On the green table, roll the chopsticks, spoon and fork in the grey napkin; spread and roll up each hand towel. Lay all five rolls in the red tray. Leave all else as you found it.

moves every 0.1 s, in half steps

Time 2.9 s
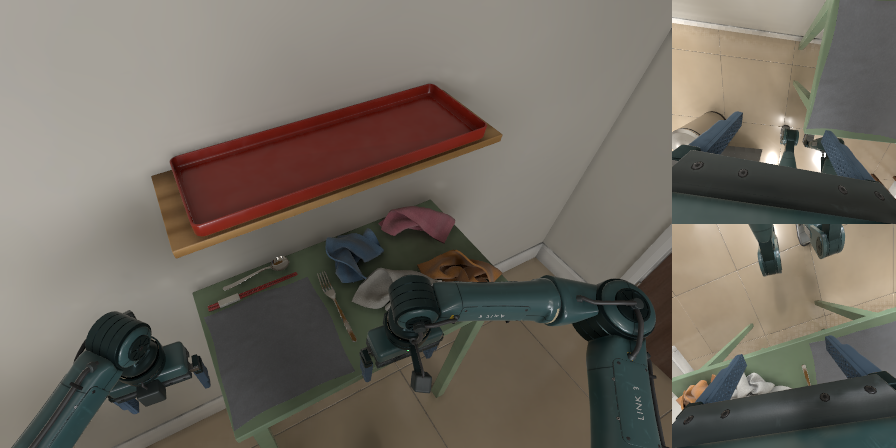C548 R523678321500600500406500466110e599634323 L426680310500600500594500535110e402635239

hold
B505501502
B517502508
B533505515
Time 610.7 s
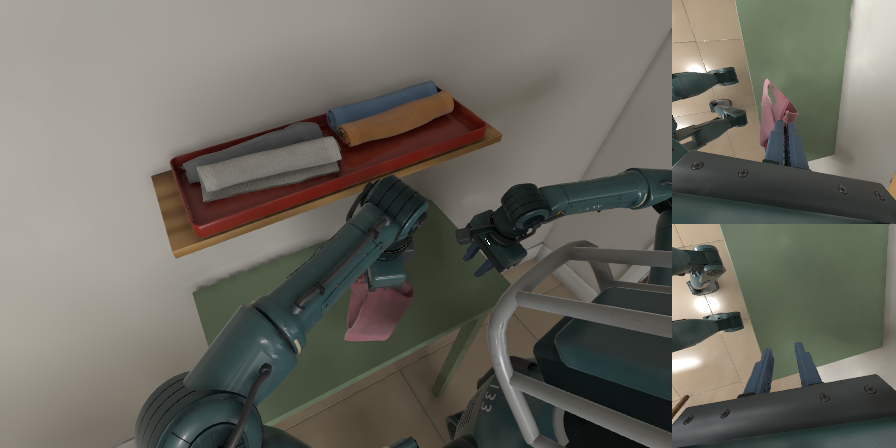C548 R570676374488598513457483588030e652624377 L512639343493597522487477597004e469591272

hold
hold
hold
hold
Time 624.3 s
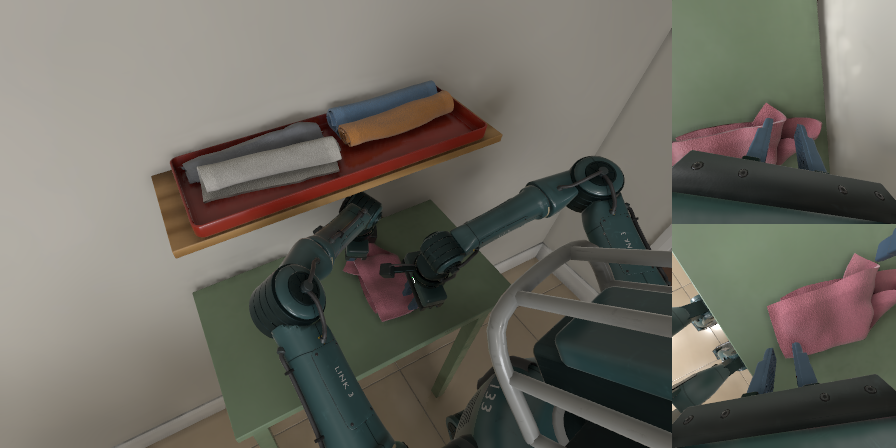C548 R536697365488598513476484596024e613626384 L507696401491596527500473596031e481621321

R466516489500504500500 L499492494499508502500
R466516489500504500500 L497492493501508503500
R465514491499504502500 L497492493501508503500
R465516491499504502500 L499492494501508503500
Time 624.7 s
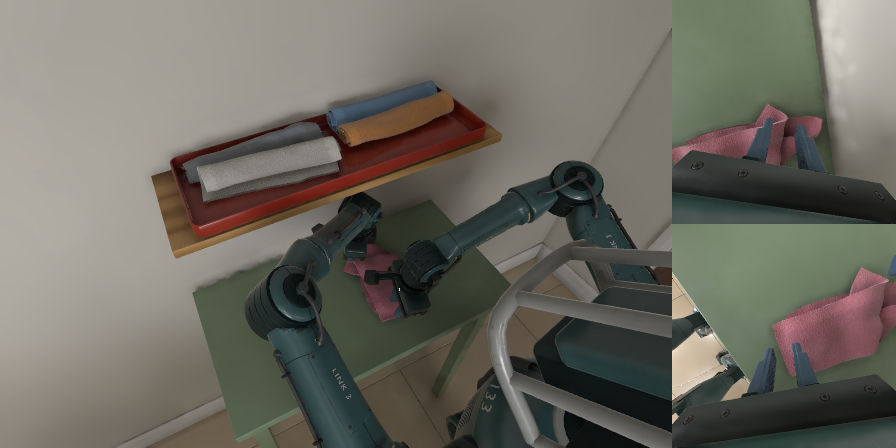C548 R529700363488598513479484596024e605628383 L506694400491596528507473596031e479620320

R474512492 L495494489499512504500
R488506497 L489494478497522505500
L484494470495530507500e477488477
R500500500 L481496468494532508500e476488474
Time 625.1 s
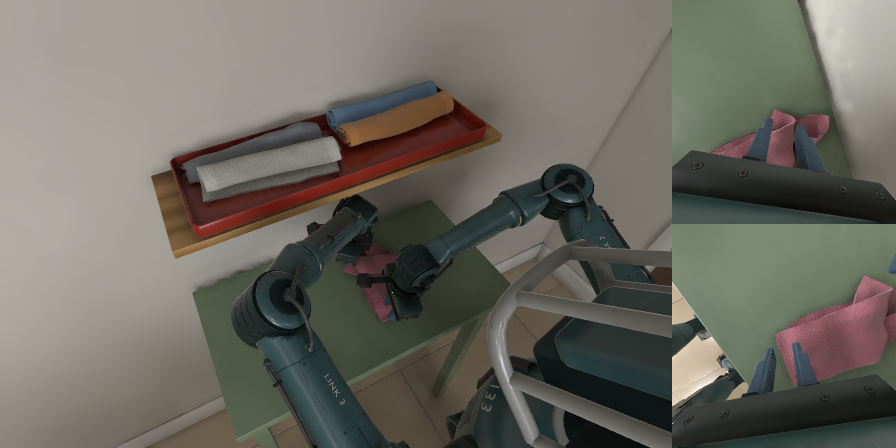C548 R526702362488598513479484597024e601629382 L504693395491596528525475594031e476618316

L481496468494532508500e475492476
L481496468495532507500e472494474
L481496468495532507500
L481496468494532508500
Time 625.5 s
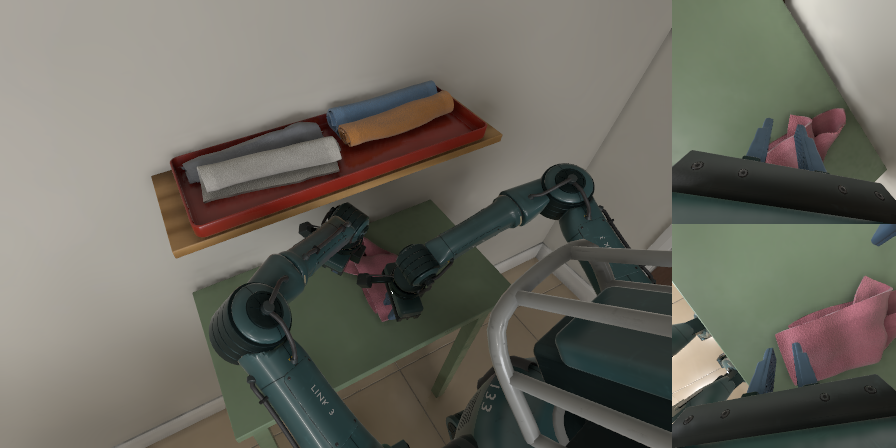C548 R526702362488598513479484597024e601629382 L499692388492596527548480586031e470617310

L481496468494532508500
L481496468494532508500
L481496468495532507500
L481496468495530507500
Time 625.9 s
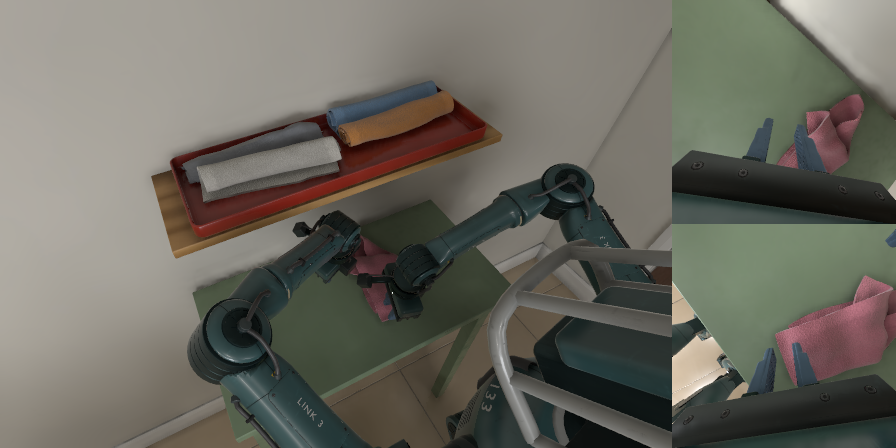C548 R526702362488598513479484597024e601629382 L495691381493596525568486572031e465617304

L481496468494530508500
L480496465494534508500e482496470
R503500509496506502500 L480498465495540507500e476498464
L480500465498544503500e469506460
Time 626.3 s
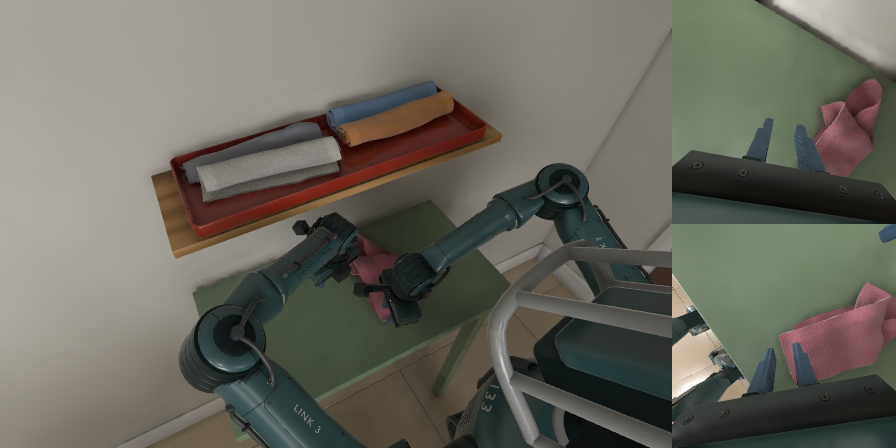C548 R525701360491598519474479594024e597627380 L492690375489597520579497561031e463615301

L479504464500548500500e462512452
L479504464501554498500
L477504463502558497500
L477506463506562495500
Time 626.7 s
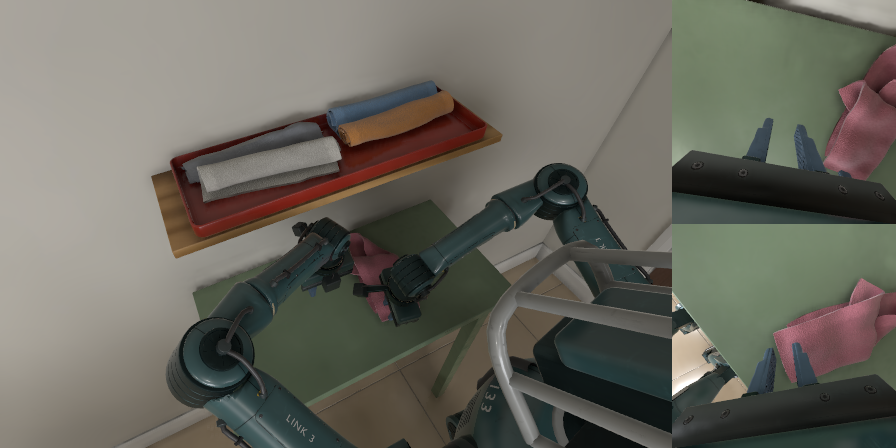C548 R526702362492598520476478595024e596627380 L488690368490598516592503539031e460615297

L486506474508552496500
L489500478502544501500
L487500477498540503500
L488500475495536504500
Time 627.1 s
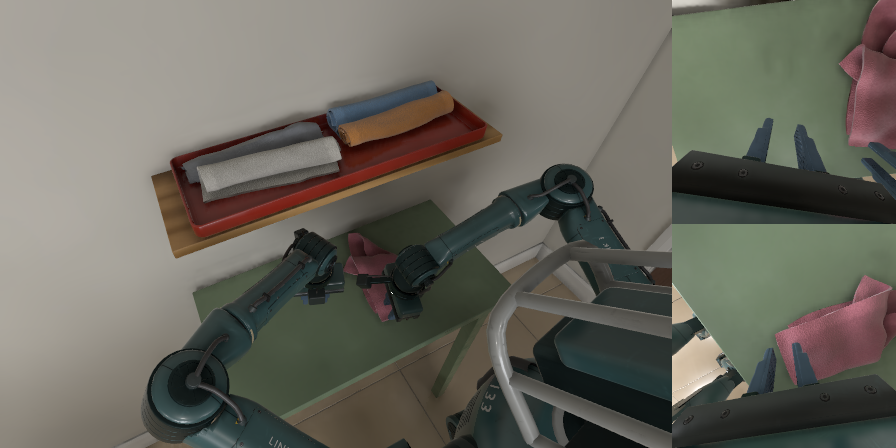C548 R526702362488598514479484597024e601629382 L486690363494598518600504509031e454619289

L488500475495534504500e489502478
L487502477497534505500e490500479
L485502475495534507500
L486500474494532505500
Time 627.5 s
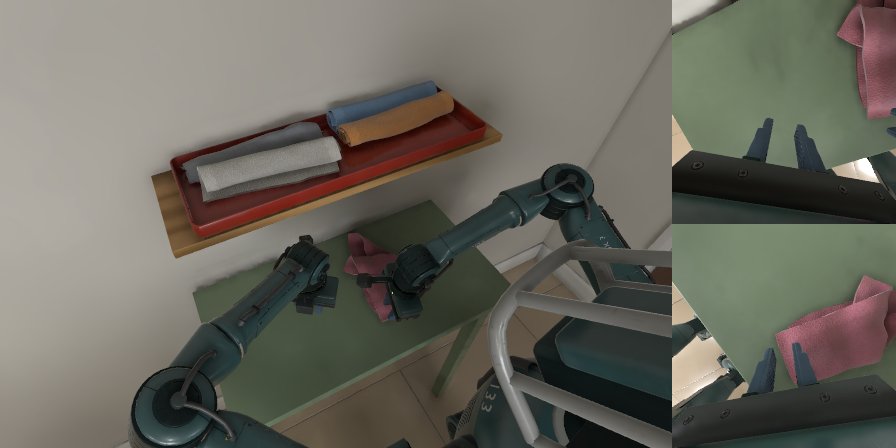C548 R526702362488598513480484597024e601629382 L483690358495599516598508483031e451619284

L488500475494532505500
L487500477494532505500
L485500475494532505500
L486500474494532505500
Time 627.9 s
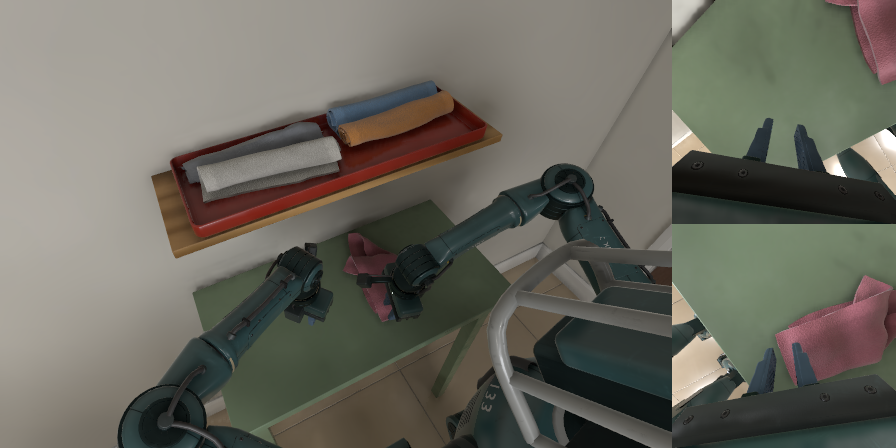C548 R526702362488598513480484597024e601629382 L480690352494599513591510460031e449621280

L489502480497526505500
hold
L499500497
hold
hold
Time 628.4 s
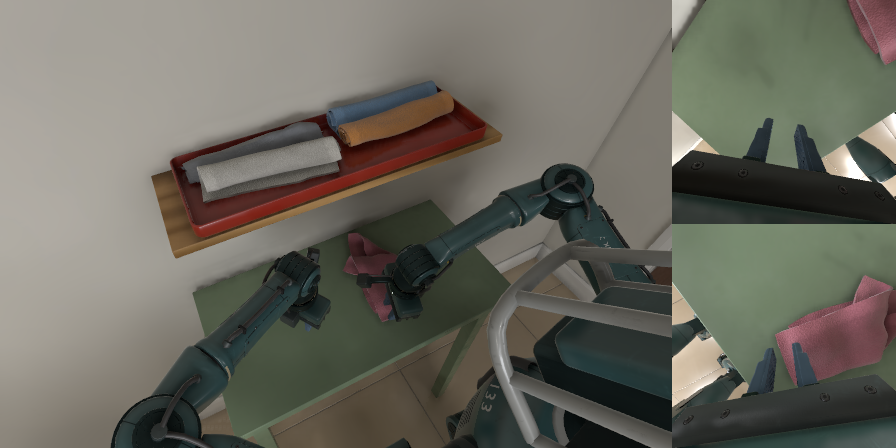C548 R526702362488598513480484597024e601629382 L479690350494599513587512452031e448622277

R497512501499498497503
R494522501496496495500
R492528502496496492500
R492526502496496492500
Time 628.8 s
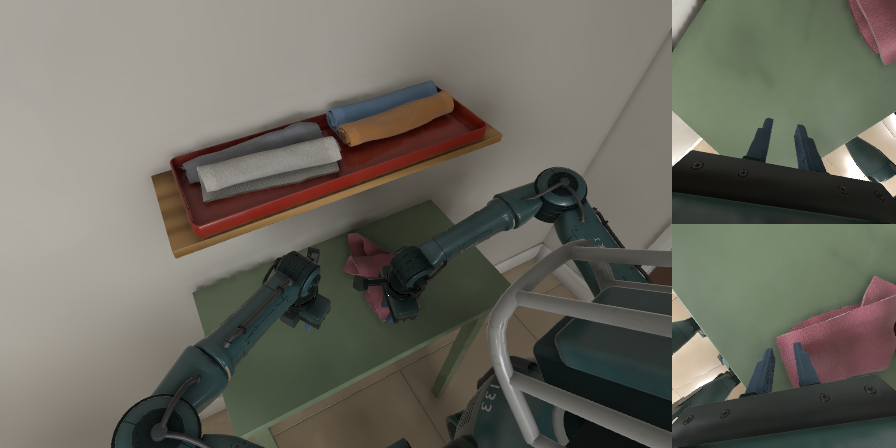C548 R525706362491599511477487596027e599632382 L479690350494599513587512452031e448622277

R494520501499498494500
R499514502
R500512500501500498500
R500510500501500498495
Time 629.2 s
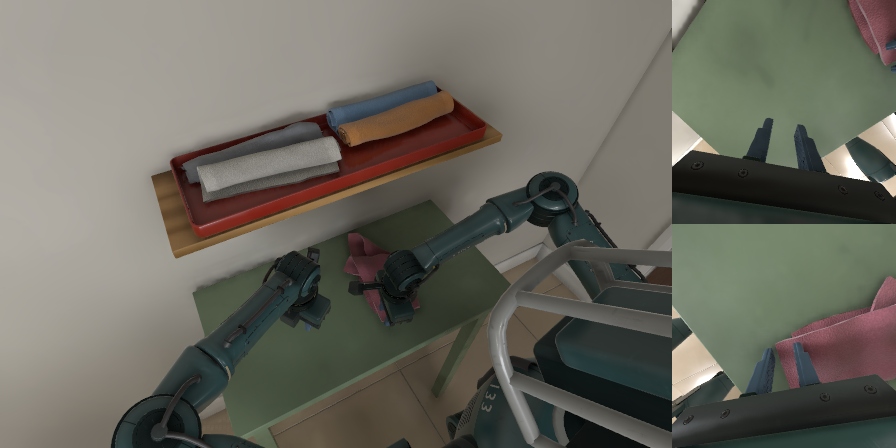C548 R525709362494599511476488596027e596634382 L479690350494599513587512453031e448622277

R499506502
R499502504500500500491
R499502504
R498502506500500500494
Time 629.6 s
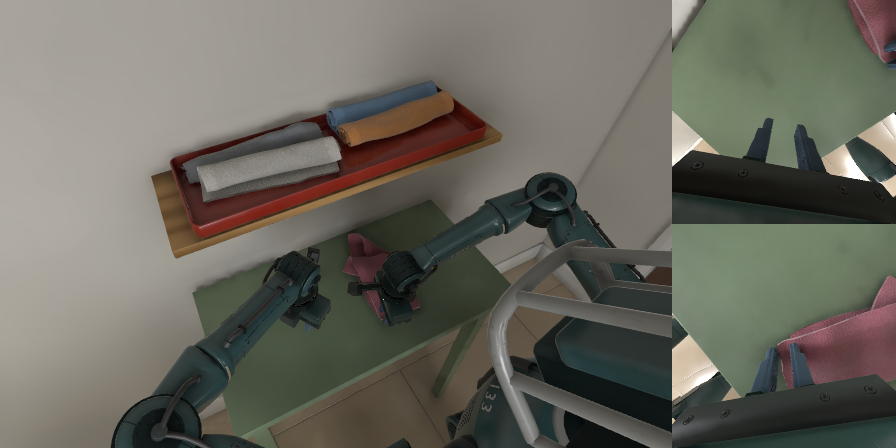C548 R524710363494599511476488596018e596634382 L479690350494599513587512453031e448622277

R498500506
R499500504
hold
hold
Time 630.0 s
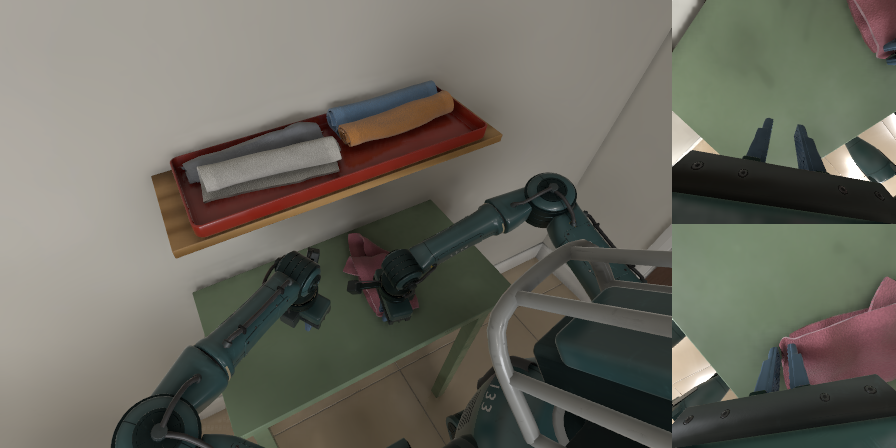C548 R524710364494599511476488596012e596634382 L479690350494599513587512453031e448622277

hold
R498502506497500498496
R497500508492500497500
R498500506494500498496
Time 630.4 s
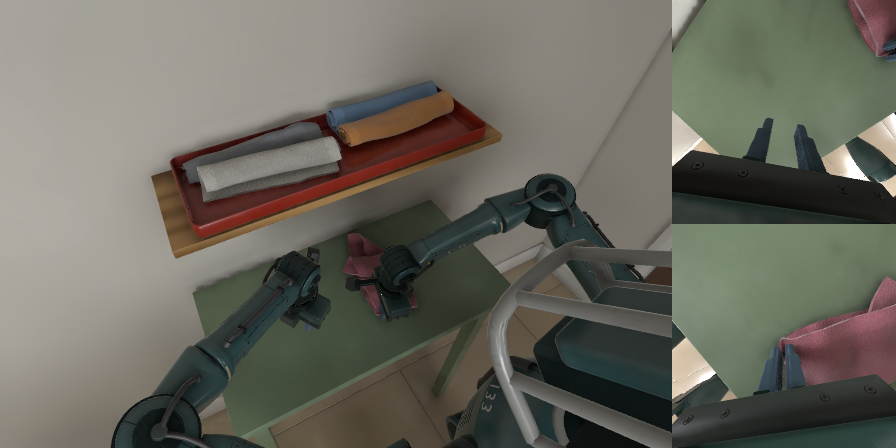C548 R524710365496600508476491597006e596635382 L479690350494599513587512453031e448622277

R501502503498500499497
hold
R500502500
hold
R500500500500500500497
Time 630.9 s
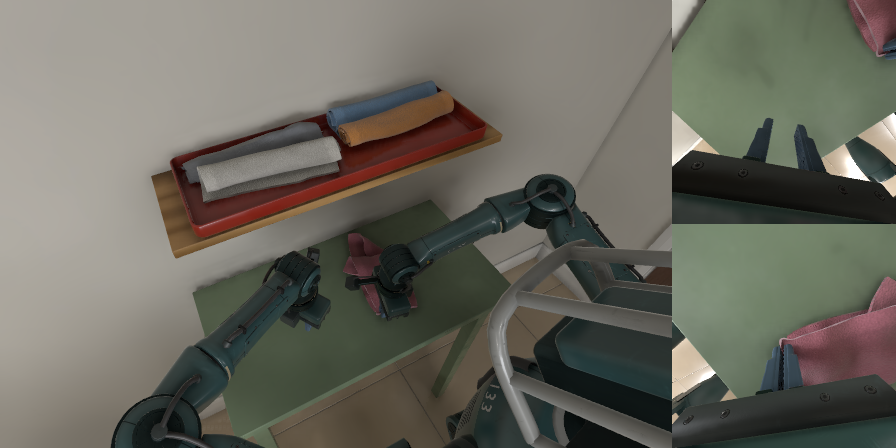C548 R524710365496600508476491597003e596635382 L479690350494599513587512453031e448622277

hold
hold
R502484501501512503504 L502500501499514502500
R506466502501524506500 L503500502498526503500e504496505
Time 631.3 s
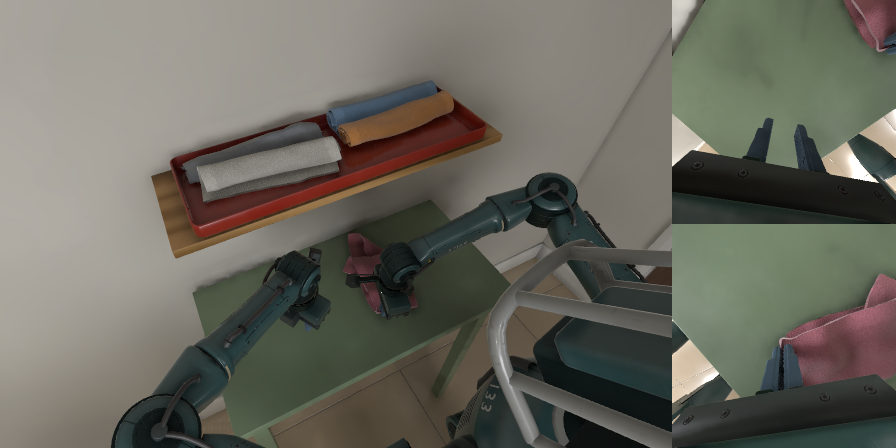C548 R524707365495600509481491598003e597634382 L479691350494599513584512447031e448622277

R506456502501528506500e517466497 L506500502498530503500
R509458501501528506500 L508500503498528503500
R514464505500532507500 L511500505499524502500
R522472507498536506500 L514502507499520502500
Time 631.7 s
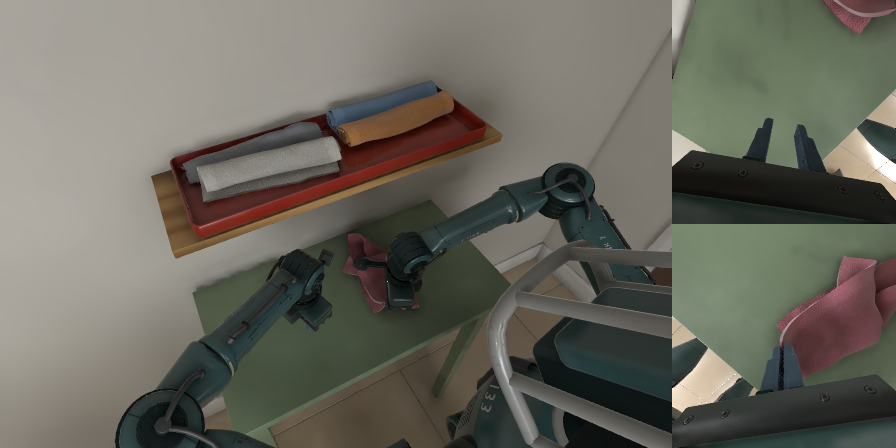C548 R526700366493599510501490599003e601628382 L481691351494599513573513433031e449622279

R523474509498536506500 L519504508499516502500
R523474509497536508500 L519504508500516500500
R525474510497536508500 L519502508500516500500
R525474510498536506500 L519502508497516501500
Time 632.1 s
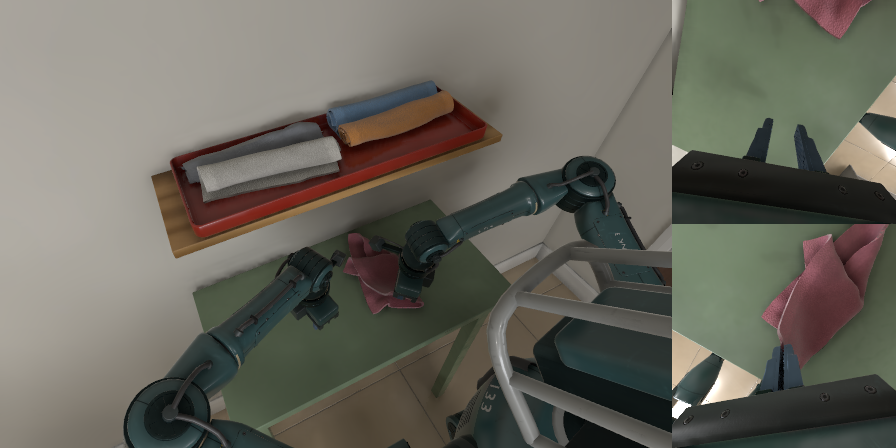C548 R532693368490599511531493595003e609625382 L485691353495599513563513423031e450622282

R525474510498536506500 L519504508497516501500
R525476510497538508500 L519504508500516500500
R528484509497536505500 L525504510500514500500
R528492512495534504500 L530506513498510499500e512492525
